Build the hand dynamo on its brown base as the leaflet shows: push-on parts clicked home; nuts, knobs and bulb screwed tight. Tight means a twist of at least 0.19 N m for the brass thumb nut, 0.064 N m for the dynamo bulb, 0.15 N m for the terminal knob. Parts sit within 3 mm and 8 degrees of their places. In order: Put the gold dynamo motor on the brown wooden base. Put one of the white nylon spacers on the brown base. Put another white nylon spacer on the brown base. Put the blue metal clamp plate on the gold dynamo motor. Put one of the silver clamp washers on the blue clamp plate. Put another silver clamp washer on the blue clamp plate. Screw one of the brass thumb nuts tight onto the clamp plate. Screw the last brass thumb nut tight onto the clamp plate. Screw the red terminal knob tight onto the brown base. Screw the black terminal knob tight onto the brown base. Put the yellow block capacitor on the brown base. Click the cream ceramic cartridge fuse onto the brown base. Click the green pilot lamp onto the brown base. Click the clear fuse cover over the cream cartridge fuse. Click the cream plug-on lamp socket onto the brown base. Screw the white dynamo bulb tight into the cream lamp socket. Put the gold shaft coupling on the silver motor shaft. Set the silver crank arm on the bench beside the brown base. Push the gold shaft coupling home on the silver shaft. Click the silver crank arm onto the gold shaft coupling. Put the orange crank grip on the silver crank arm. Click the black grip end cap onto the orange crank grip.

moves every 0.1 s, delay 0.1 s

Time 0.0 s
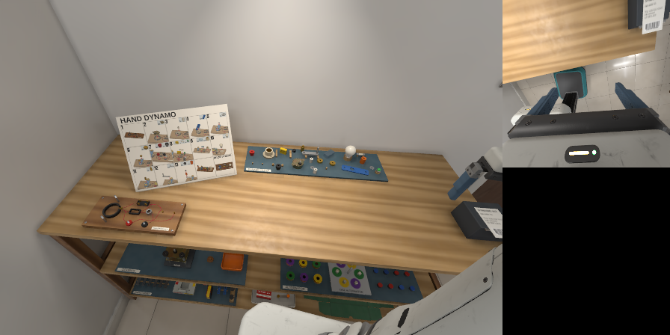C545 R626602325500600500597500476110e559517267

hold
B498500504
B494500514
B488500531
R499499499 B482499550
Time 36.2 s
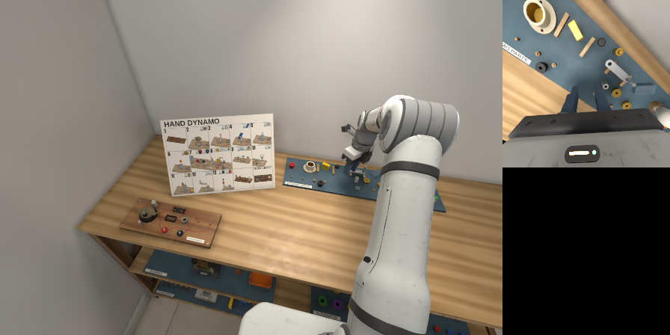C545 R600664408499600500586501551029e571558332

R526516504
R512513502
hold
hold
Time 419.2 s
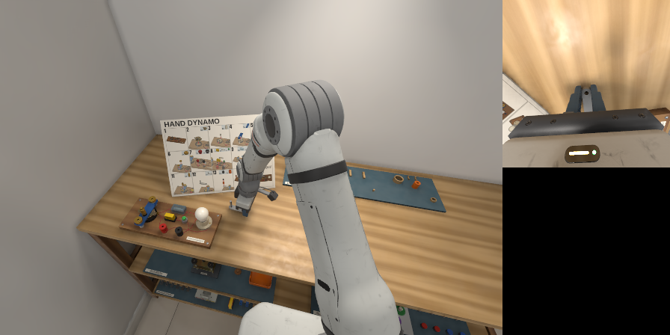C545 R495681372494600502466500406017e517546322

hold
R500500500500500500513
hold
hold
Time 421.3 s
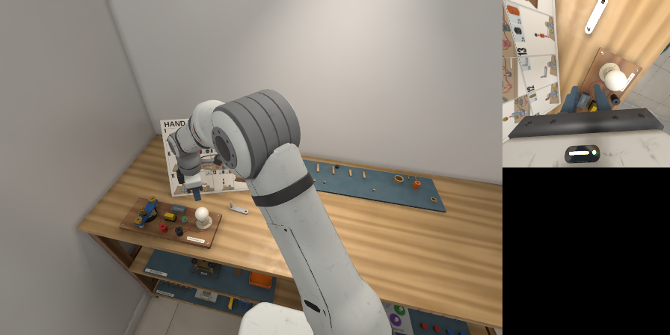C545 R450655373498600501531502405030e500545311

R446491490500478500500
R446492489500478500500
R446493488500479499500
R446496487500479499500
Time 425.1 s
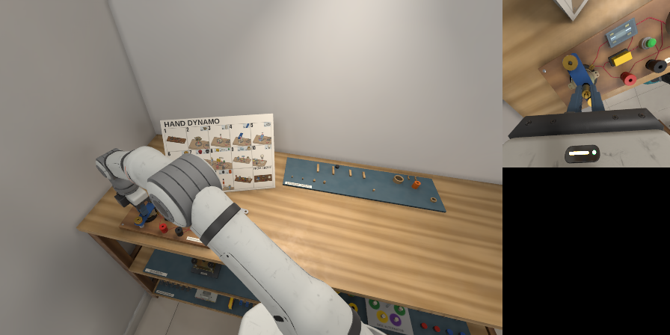C545 R405667363500600501581500441015e472573310

R500513500
R500516500499500500500
R500518500
hold
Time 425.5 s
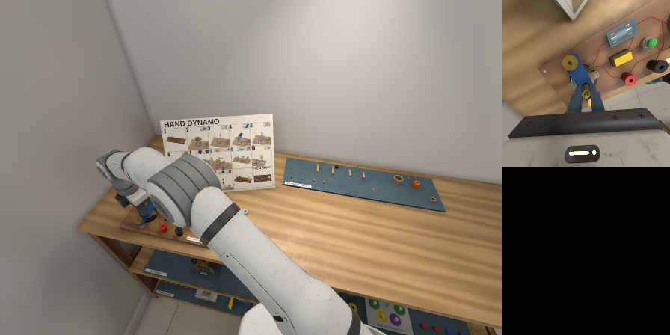C545 R404667364500600501581501441015e471573311

hold
hold
R500507500
R500503500
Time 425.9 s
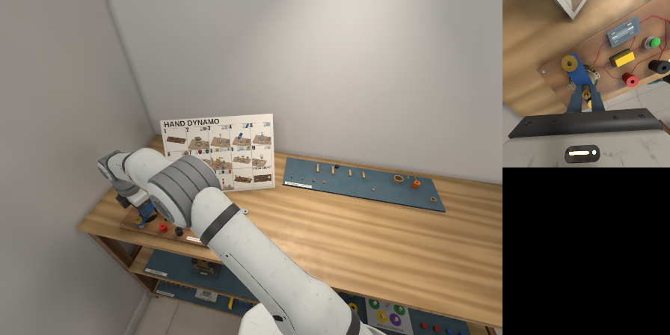C545 R404668364499600500581501441015e471574311

R500500500
R500498500
hold
hold
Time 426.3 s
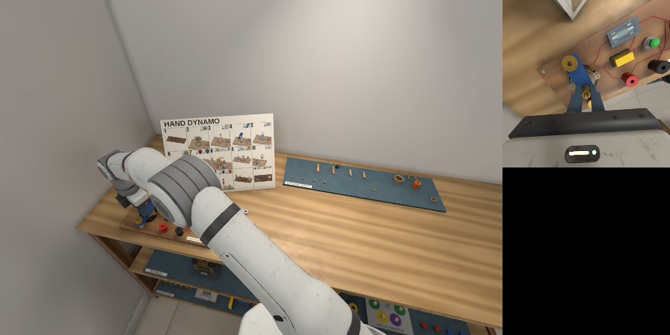C545 R405668363500600500581500441015e472573310

hold
R500497500
R500496500
hold
hold
R500496500500500500517
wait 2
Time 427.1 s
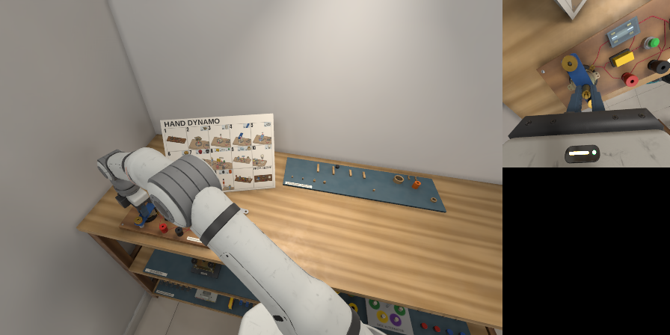C545 R405668363500600500581500441020e472573310

hold
hold
hold
R500495499
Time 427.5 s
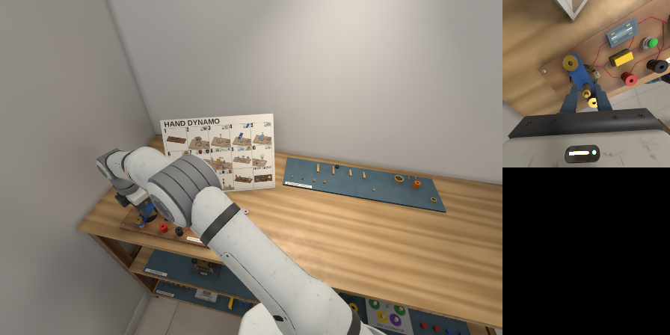C545 R405667363500600500581500441032e472573310

R500486500
R502473500500499500500
R505462501500497500500
R516461502500491500500
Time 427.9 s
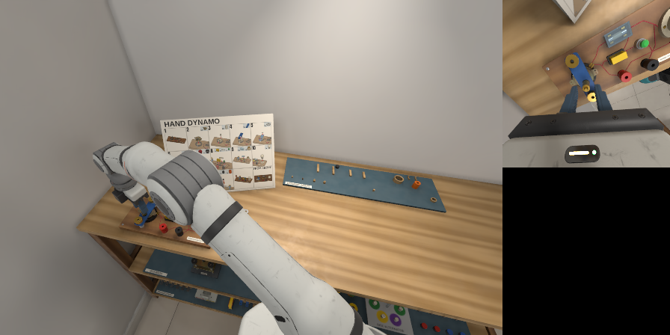C545 R405660363500600500581500442032e473571310

R533470505500482500500
R549484508500473500500
R557496509500469500500
R559504509500467500500
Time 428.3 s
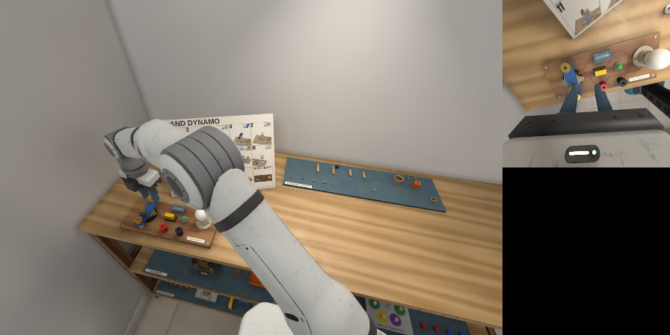C545 R419650366500600500594500466032e481558308

R559508509500466500500
R559509509500466499500
R559510509500466499500
R558511508500466499500
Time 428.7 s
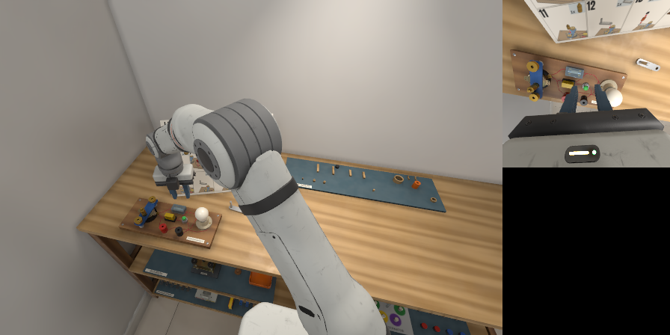C545 R443653369500600500599500513032e494547309

R558511507500465500500
R558512505500465500500
R557513503500465499500
R556514502500465499500
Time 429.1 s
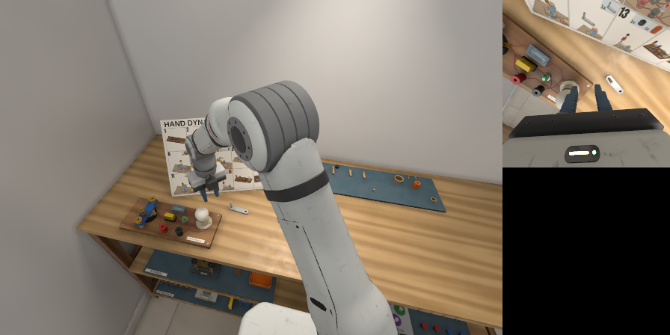C545 R467658372499600500582501557032e505542311

R555516501500465499500
R550519500500468500500
R542522499500473500500
R530523499500481499500
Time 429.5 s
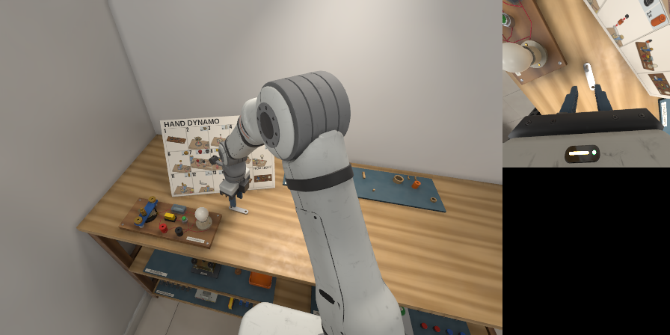C545 R488665372499600500548500588032e514540313

R518521499500489499500
R508515499500495499500
R502508499
hold
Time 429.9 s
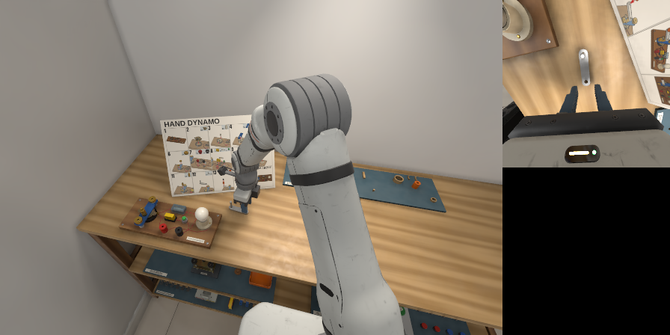C545 R495673372500600500534500594032e517542317

hold
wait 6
R500501500
hold
hold
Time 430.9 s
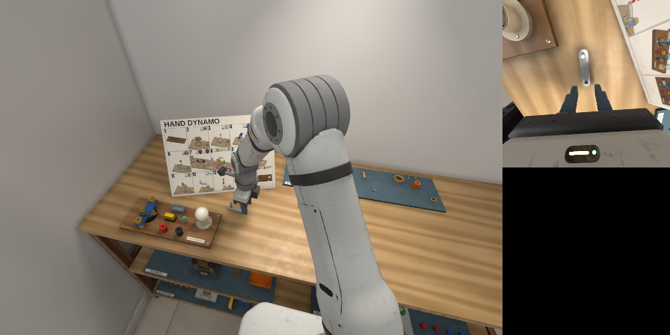C545 R495673372500600500534500594032e517542318

hold
R500505500
R500510500
R500515500
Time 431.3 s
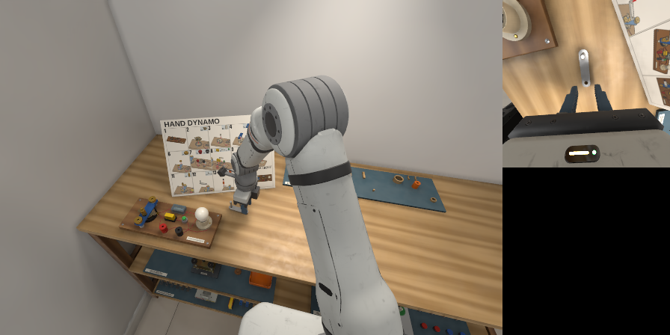C545 R495674372500600500534500594032e517543318

R501516500
R501514500
R500511500
R500506500
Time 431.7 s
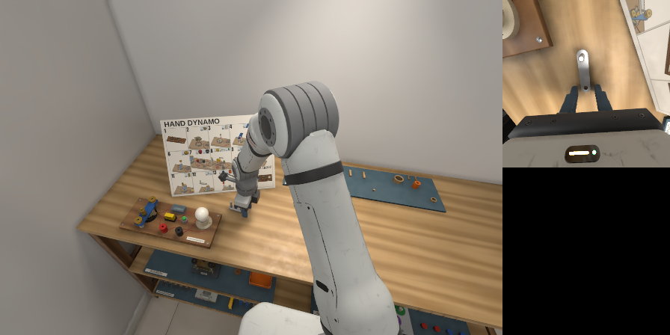C545 R495680372500600500534500594032e516546321

hold
R500500500
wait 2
R500500500500500500468
hold
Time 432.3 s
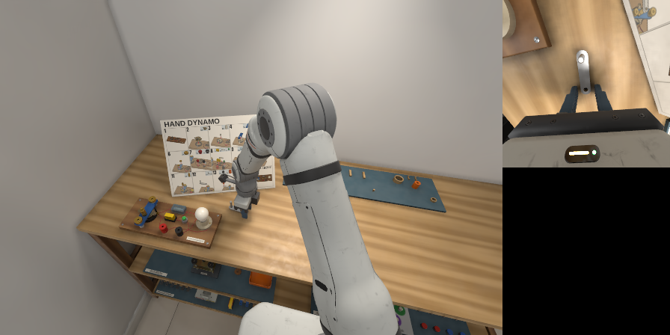C545 R495681372500600500534500594032e515547322

hold
hold
hold
hold
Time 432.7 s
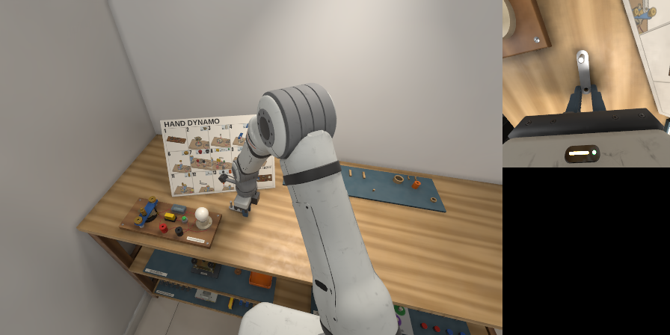C545 R495681372500600500534500594017e515547322

R499495500
R498487500
R490477501
R476470502500499500500
R461470503500498500500
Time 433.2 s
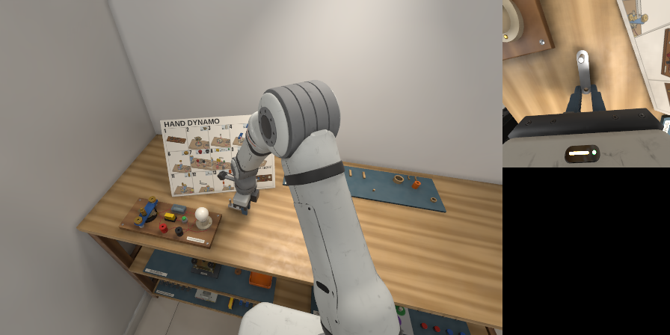C545 R493677372500600500535500594017e515545320

R450474504
R445480504500498500500
R443483503500498501500
R443485500500498501500
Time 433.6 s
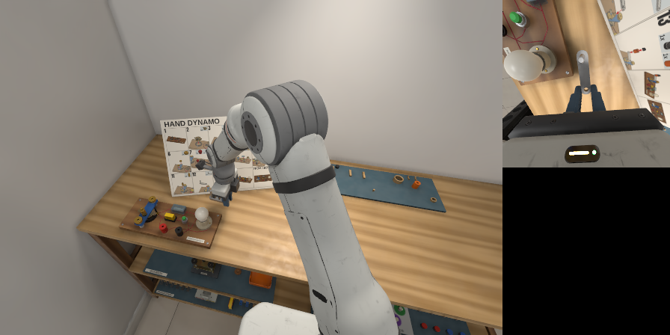C545 R475666374501600500532499595017e508544315

R443485498500498501500
R442486495
R442486493500498500500
R443487490500498500500
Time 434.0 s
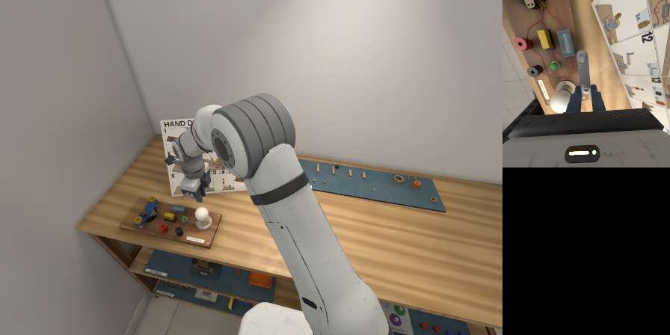C545 R452660373500600500530500595017e498548313

R443487489500498501500
R443488488500498501500
R443489487500497501500
R445495486500497500500
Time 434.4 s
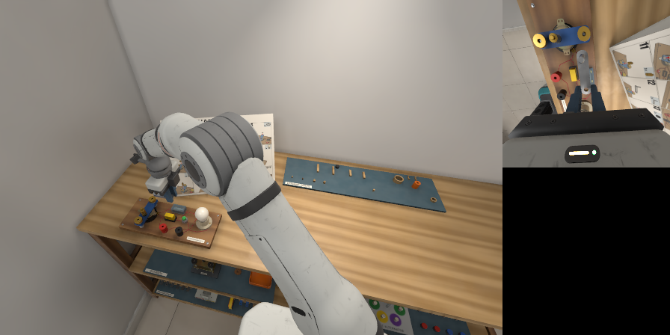C545 R429655369500600500527500596017e487554310

R448502486500498500500
R460510489
R477516493500499501500
R492515497
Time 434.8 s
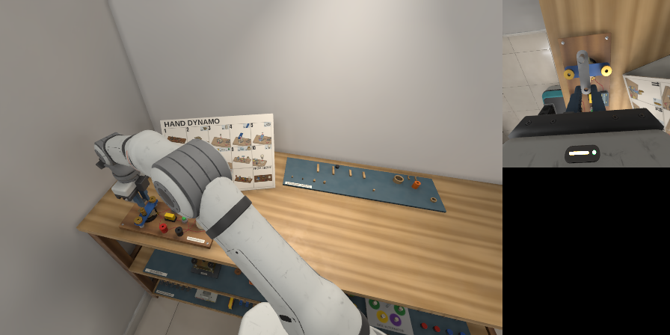C545 R408655364501600500524500597017e476565309

hold
hold
hold
hold
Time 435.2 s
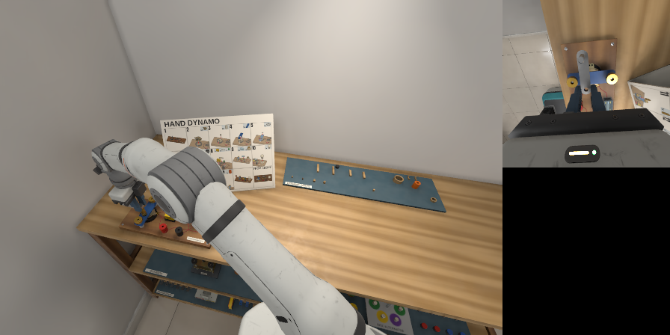C545 R406659363500600500524500597017e474568309

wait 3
R500502500
R500504501500501499500
R500506500
R499505500
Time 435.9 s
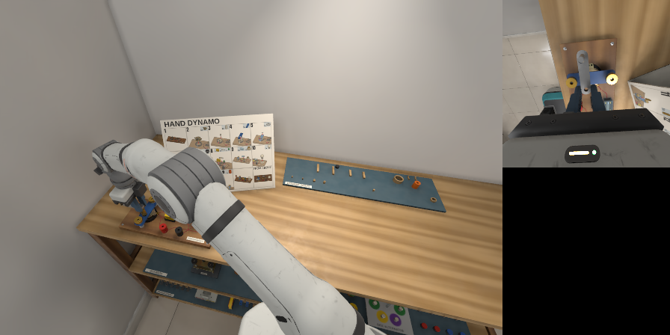C545 R406660363501600500524500597017e474568309

R500504500
R500504500
R500506500
R500506500
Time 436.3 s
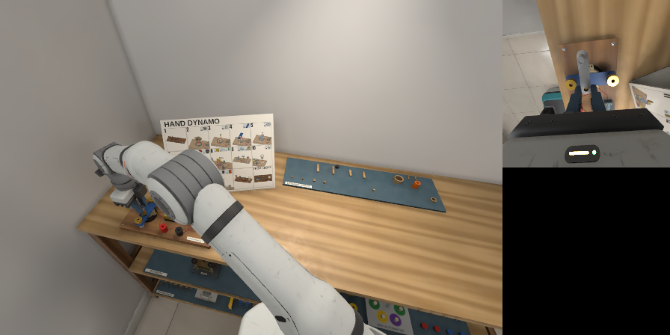C545 R406662363501600500524500597017e473570309

R500504500
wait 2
R501505500
R501509500
R501512500
